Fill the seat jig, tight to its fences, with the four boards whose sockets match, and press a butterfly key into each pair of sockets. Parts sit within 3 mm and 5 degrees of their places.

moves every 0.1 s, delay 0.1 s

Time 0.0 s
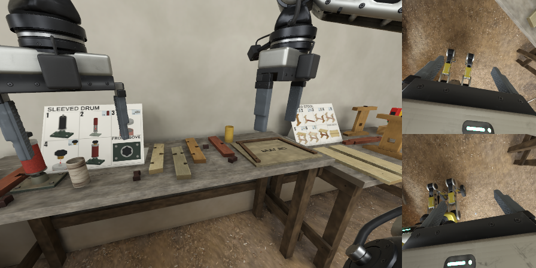C518 R540520325500600500579500561110e595491286 L455523305500600500579500561110e432484239 E462519

hold
E510504
E534512
E567524
E598536
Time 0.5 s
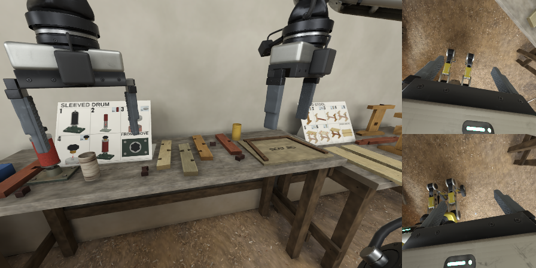C520 R547519322500600500584500555110e599490279 L461522309500600500584500555110e433484244 E467521

E618544
E623545
E611541
E584530
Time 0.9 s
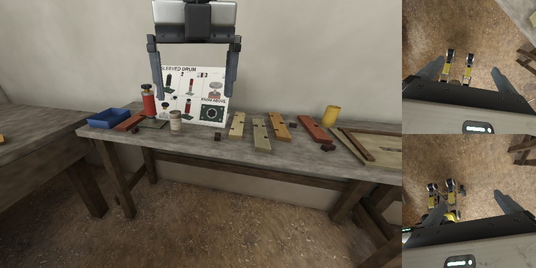C532 R590515284500600500600500502110e611485220 L510518319500600500600500502110e452479279 E498532

E549518
hold
hold
hold
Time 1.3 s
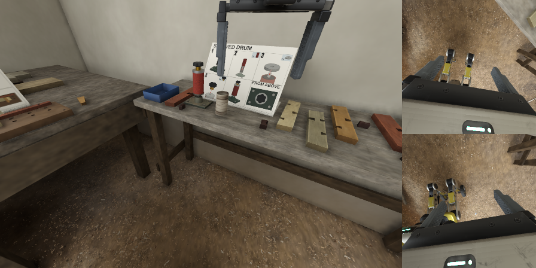C535 R598513269500600500599500486110e608484202 L525517316500600500599500486110e461478287 E508536

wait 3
R500499500 L500499500
R500495500e500495500 L500495500e500495500
R500489500e500489500 L500489500e500488500
R500483500e500482500 L500483500e500482500
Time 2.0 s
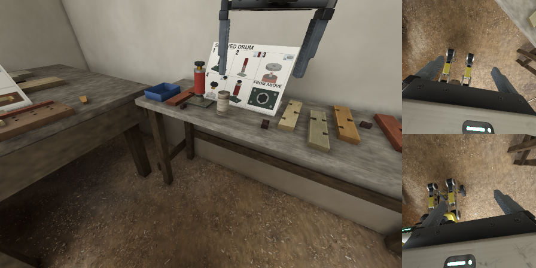C535 R598513268500600500599500485110e608484202 L526516316500600500599500485110e462478287 E508536

R500477500e499479500 L500477500e501480500
R500474500e498477501 L500474500e502479499
R500477500e499479501 L500477500e501480499
R500480500e500480500 L500480500e500480500
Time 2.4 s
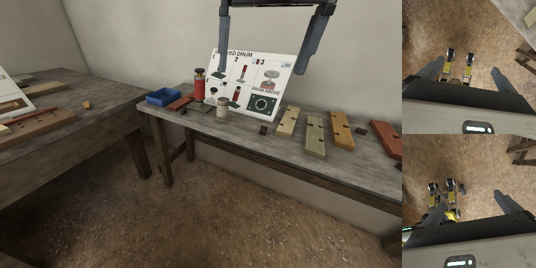C535 R598512268500600500599500485110e608483202 L526515316500600500599500485110e462477287 E508536

R500481500e500480500 L500481500e500480500
R500480500e500480500 L500480500e500480500
R500480500e500480500 L500480500e500480500
R500481500e501481500 L500481500e500480501
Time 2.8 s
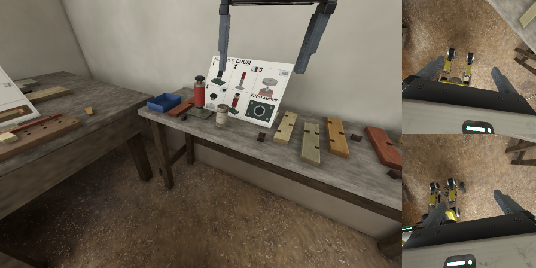C535 R598511268500600500599500485110e608482202 L525515316500600500599500485110e462476287 E508536

R500481500e501481500 L500481500e500480501
R500480500e500480500 L500480500e500480500
R500480500e500480500 L500480500e500480500
R500483500e501481500 L500482500e499480500
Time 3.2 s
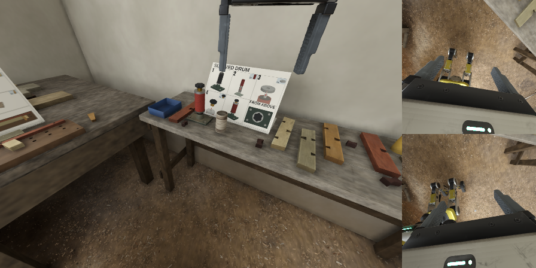C535 R598512268500600500599500485110e608483202 L525515316500600500599500485110e462477287 E508536

R500488500e502483499 L501488500e498481501
R500494500 L500494500
hold
hold
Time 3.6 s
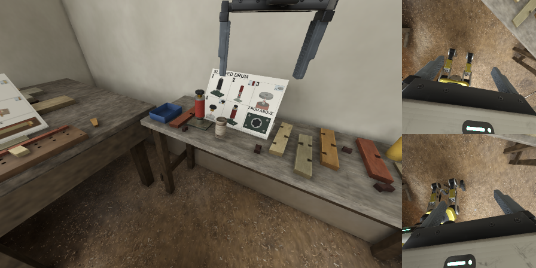C535 R598514268500600500599500485110e608484202 L526517316500600500599500485110e462478287 E508536

hold
hold
L500500500
B501500495
B504500486
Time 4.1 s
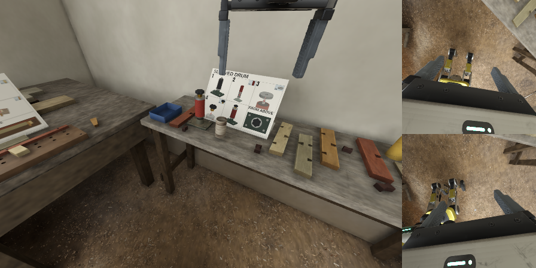C535 R598513268500600500599500485110e608484202 L526516316500600500599500485110e461478287 E508536

B508500474
L501500500 B512500462
R501500500 B515499451
L501500500 B518499442
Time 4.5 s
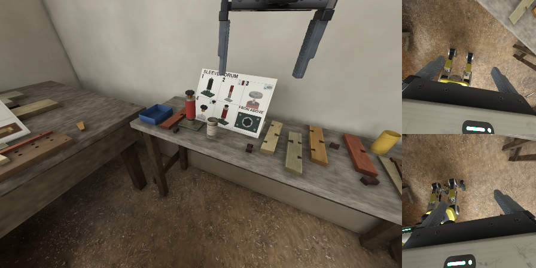C535 R598513268500600500599500485110e608484200 L526516316500600500599500485110e463478289 E508536

B520499435
R500500500 L501500500 B521499430
B522498426
B523498424
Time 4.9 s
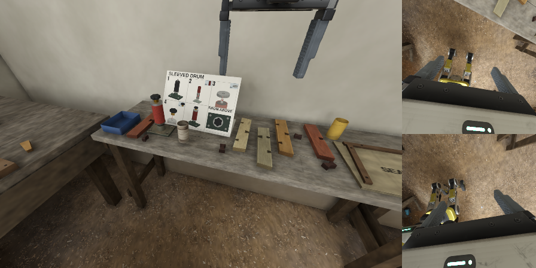C535 R598513268500600500599500485110e608484199 L526516316500600500599500485110e464478289 E508536

B523498425
R500500500 B522499427
B521499431
B519499437
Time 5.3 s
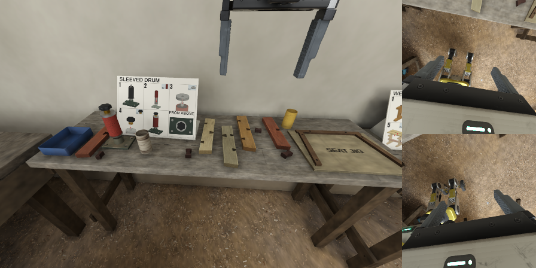C535 R598513268500600500599500485110e608484201 L526516316500600500599500485110e462478287 E508536

B517499445
B514499454
L499500500 B511500465
B507500476
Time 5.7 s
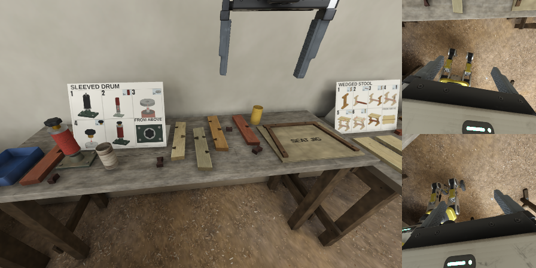C535 R598513268500600500599500485110e608484201 L526516316500600500599500485110e462478287 E508536

R499500501 B504500488
L499500500 B504500499
B512500509
B524500517
